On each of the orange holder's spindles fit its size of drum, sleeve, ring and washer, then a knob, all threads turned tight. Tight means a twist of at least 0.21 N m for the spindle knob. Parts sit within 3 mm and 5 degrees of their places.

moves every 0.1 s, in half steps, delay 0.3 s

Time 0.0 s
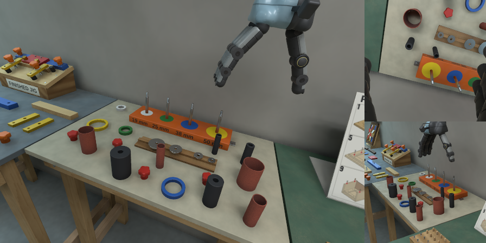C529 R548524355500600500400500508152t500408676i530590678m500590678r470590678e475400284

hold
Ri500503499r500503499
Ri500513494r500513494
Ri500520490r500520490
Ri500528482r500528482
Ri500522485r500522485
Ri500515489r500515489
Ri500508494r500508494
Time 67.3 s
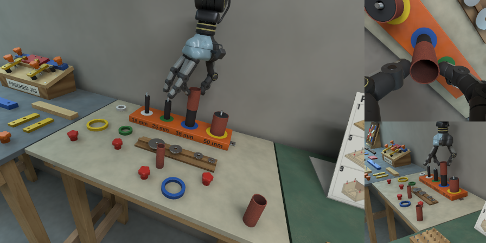C529 R517552404497600499411497455036t500469675i530603673m500527677r470595676e486419313

hold
R500516500
R500534500
R502552500
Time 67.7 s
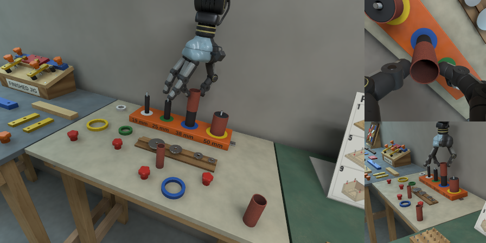C529 R517553404497600499411497455036t500469675i530603673m500527677r470595676e486419314

R500558502
R500556500
R500548500500500498500
R502536500
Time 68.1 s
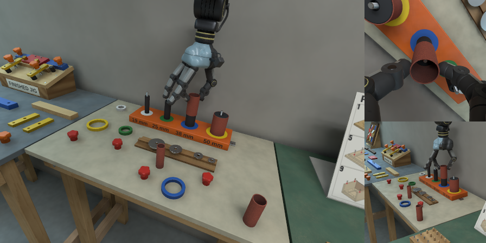C529 R517559404497600499411497455036t500469675i530603673m500527677r470595676e487422315

R500522500t500510497i500504498m500485496
Rt500503499i500501499m500495499
Rt500499500i500501500m500499500
Ri500499501m500501500
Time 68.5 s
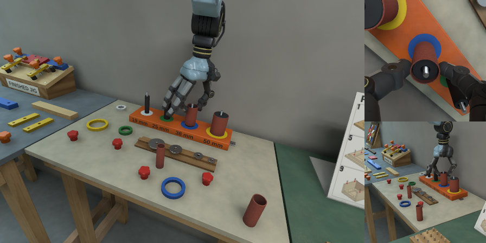C529 R517568404498600499411497455035t500469675i530603673m500528678r470595676e490427319

Rt500499500i500496503
Rt500499500
Rt500497500i500502499m500503500r500504498
Rt500495500m500505499
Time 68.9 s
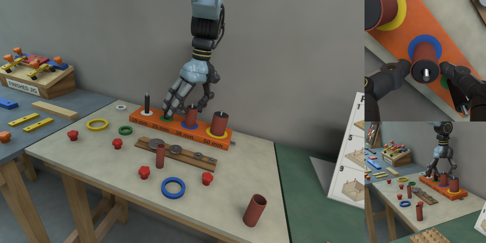C529 R517569404498600499411498455039t500467675i530604673m500530678r470595676e490427319

hold
Rt500498500i500510494m500503500r500511494
R500500500i500508495r500515491
Ri500513490r500516490
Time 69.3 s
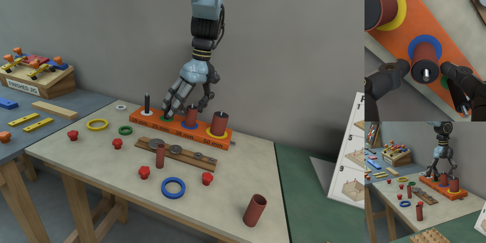C529 R517570404498600499411498455045t500464675i530603673m500533678r470598675e490427319

Rt500500501r500514491
Ri500510492r500510493
Ri500509493r500509493
hold
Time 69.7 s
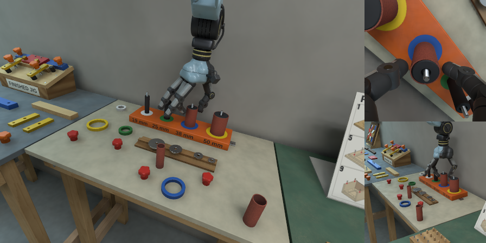C529 R517570404498600499411498455049t500463675i530614666m500535678r470613666e490427319

R500488500
R500470500i500502498r500502498
R500448500t500504500m500497501
R500434498t500505500m500496501
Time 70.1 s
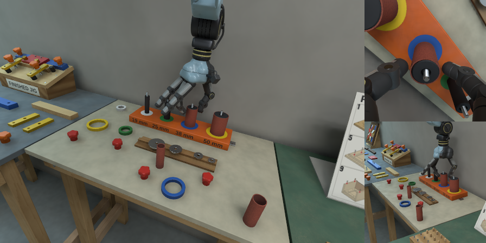C529 R517570404498600499411498455049t500463676i530623658m500535678r470623658e490427319

R507440479500502500500m500495500
R518460448t500503499i500499501m500496499r500500501
R530484419500504502500t500507498i500495505m500490497r500495504
R538496402500504502500t500501500i500499500m500499500r500500501
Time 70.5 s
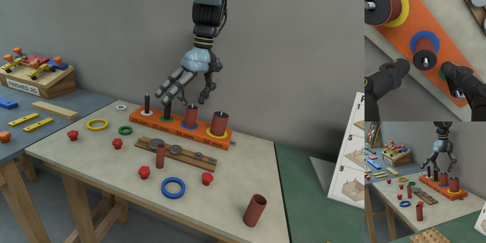C529 R517559404498600499411498455043t500466676i530625657m500533679r470624657e487423316

R539506394500506502500i500501499r500501499
R539508390500506500500r500505496
R539512390t500496500m500505500r500504496
R539514390498504502500t500494500m500506500r500502498
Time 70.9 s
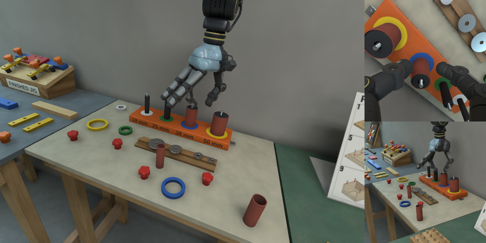C529 R524556388498600499410498457034t500470675i530622659m500527677r470620661e487416306

R539516390498506502500t500499500m500500501
R539518390498506502500t500501500m500498500
R539516390500506500500
R539518392500506500500
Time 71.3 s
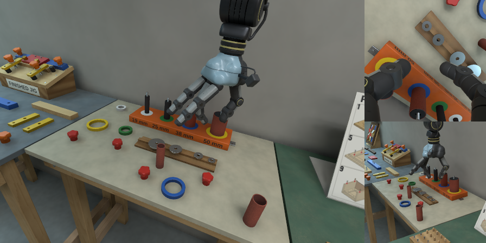C529 R531558365497600499408497460044t500466676i530625657m500533678r470625657e488412293

R539518390
R539518392498504500500
R537518394498506502500
R536518398
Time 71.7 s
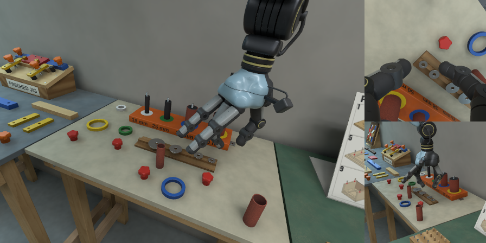C529 R540562343497600500407497464040t500467676i530625657m500530678r470625657e490410281

R533516411500504500500
R524512430500504500500
R513506459
R506504483
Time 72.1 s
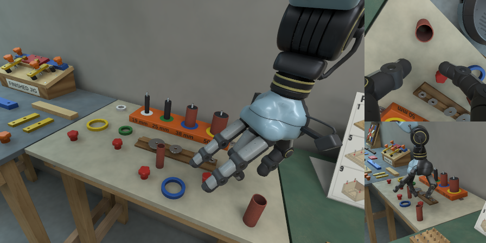C529 R547566322496600499406496467040t500467676i530625657m500530678r470625657e492411270

hold
hold
hold
R500518500
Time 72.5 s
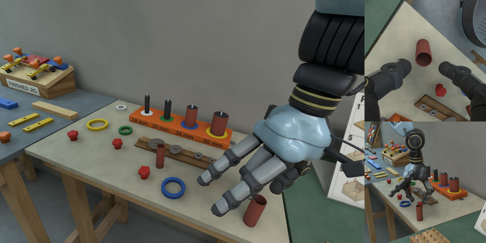C529 R550567315496600500405496468039t500467676i530625657m500530678r470625657e494411265

R500534500498500498500
R500524502
R500500502
R498502500500500500500
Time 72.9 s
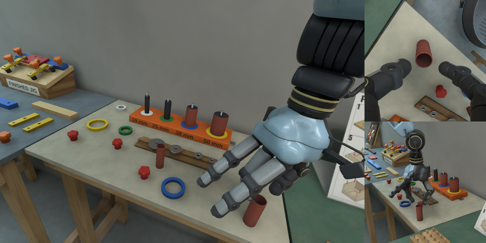C529 R550568315496600499405496468039t500467676i530625657m500530678r470625657e494412265

R500524498
R502536500
R500526500
R498512500
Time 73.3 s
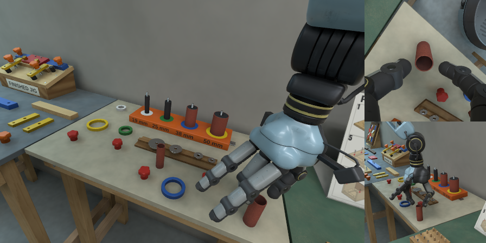C529 R550571315497600499405497468039t500467676i530625657m500530678r470625657e495413267

hold
hold
Rt500501500m500499500
Rt500505500m500495500
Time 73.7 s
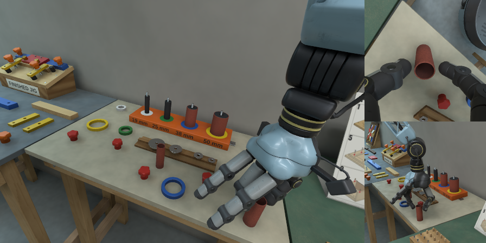C529 R550576315497600499405496468039t500467676i530625657m500530678r470625657e498416268

hold
Rm500495500
Rt500505500m500495500
Rt500505500m500495500
Rm500495500
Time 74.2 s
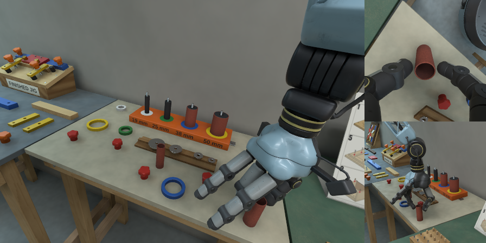C529 R550576315497600499405496468033t500470676i530625657m500527678r470625657e498416268

Rt500502500m500496499r500499501
Rt500506498i500495505m500488496r500495505
Rt500511496i500493506m500481493r500493506
Rt500513495i500493506m500480492r500493506
Rt500514495i500492506m500480492r500492506
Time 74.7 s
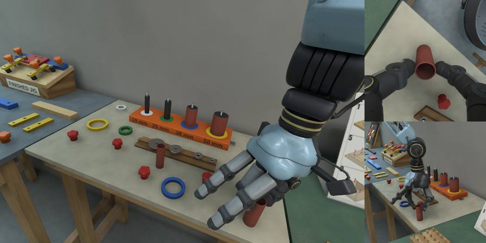C529 R550576315497600499405496468026t500474676i530625657m500523679r470625657e498416268

Ri500492506r500492506
Ri500492506r500492506
Ri500492505r500492505
Ri500492505r500492505
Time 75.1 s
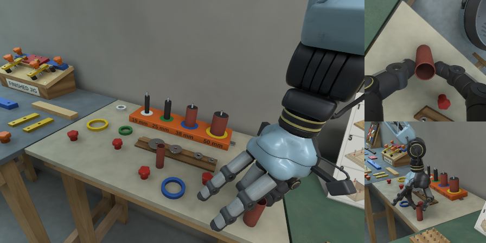C529 R550576315497600499405496468023t500475675i530616664m500522678r470616664e498416268

R500494500i500492505r500493504
R498484502i500492505r500493504
R492472513
R480466534500498500500i500497502r500495503
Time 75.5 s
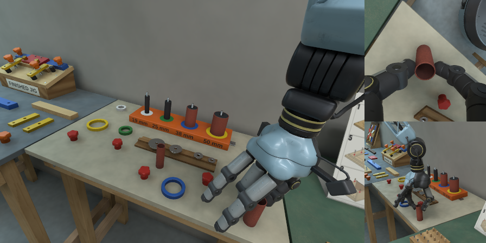C529 R550576315497600499405496468023t500475675i530606671m500522678r470606671e498416268

R467462560
R454458579500496500500
R447458590500496500500i500501499
R446460596500496500500
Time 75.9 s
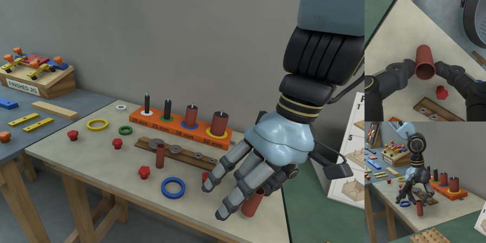C529 R548571319497600499406497467023t500475675i530600675m500522678r470600674e496414268

R446464598500496500500
R446466596500496500500i500498500
R444466596500496502500
R444468598500496502500i500496502
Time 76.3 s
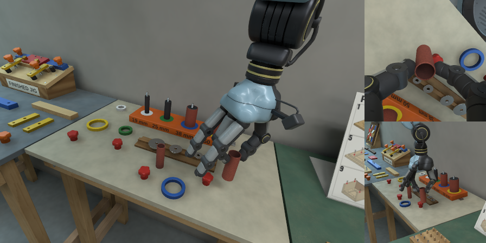C529 R537563337497600498406497465023t500475675i530601674m500522678r470599675e489409277

R444468598502496500500i500496502
R444470596502496500500
R444468596502496500500
R444470598500496500500
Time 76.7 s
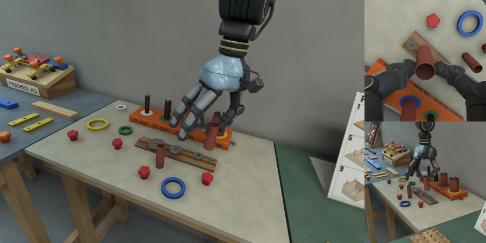C529 R526556357497600498407496463023t500475675i530598675m500522678r470599675e484407286

R444472600500496500500
R444474598500496500500
R446474598500496500500
R444474598500496500500
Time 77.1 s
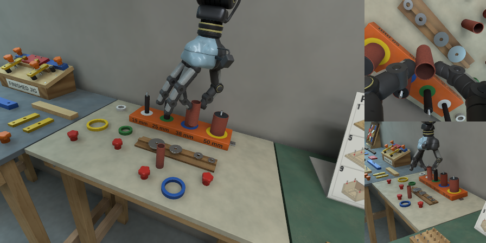C529 R515550376497600498408497460023t500475675i530595676m500522678r470599675e480406295

R442478596502496500500
R444482594502496500500
R454488579502496500500
R466496562
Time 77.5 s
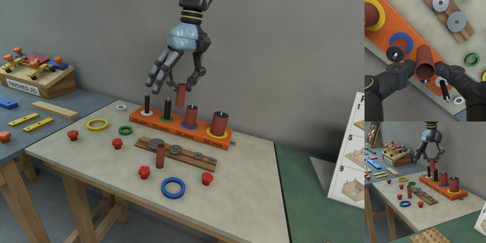C529 R503545396497600498409496458023t500475675i530595676m500521678r470599675e476408306

R480502536500498500500
R492500515
hold
hold
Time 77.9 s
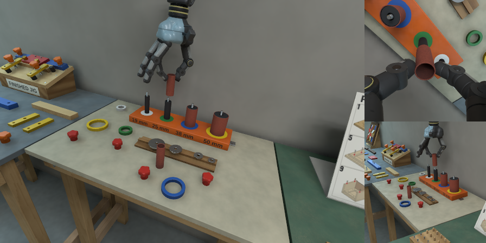C529 R495543411497600498410496456023t500475675i530595676m500521678r470599675e474411316

hold
R500512500502500502500
R500522500500500502500
R502530500500500502500
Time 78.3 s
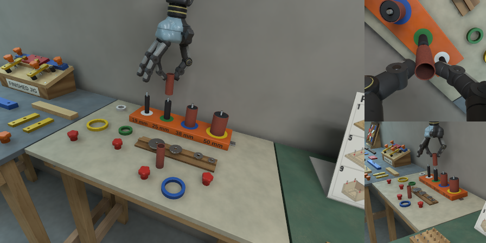C529 R494543412497600498411497455023t500475675i530595676m500521678r470599675e474412317

R500530502
R500526500
R500520498
R500518500
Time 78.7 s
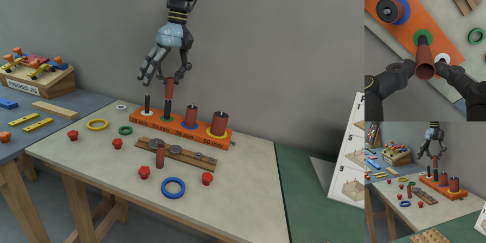C529 R494547412496600498411495455023t500475675i530595676m500521678r470599675e476414318

R500516500
hold
hold
hold
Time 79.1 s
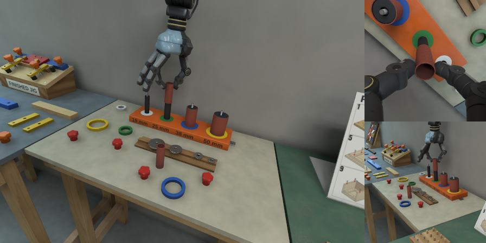C529 R494552412496600498411495455023t500475675i530595676m500521678r470599675e477416320

hold
hold
R500516500
R500534500
R500554500
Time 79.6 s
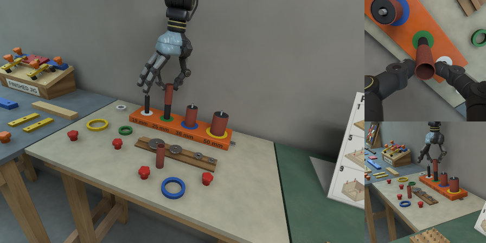C529 R494552412496600498411495455023t500475675i530595676m500521678r470599675e477416320

R500558500e520530518
R498556500
R500546500
R500534500
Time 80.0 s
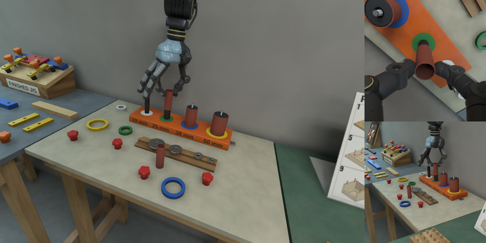C529 R494560412496600498411495455023t500475675i530595676m500521678r470599675e479419322

R500520500t500510497m500485495
R500510500t500503499m500495499
R500502500t500499500m500501500
hold
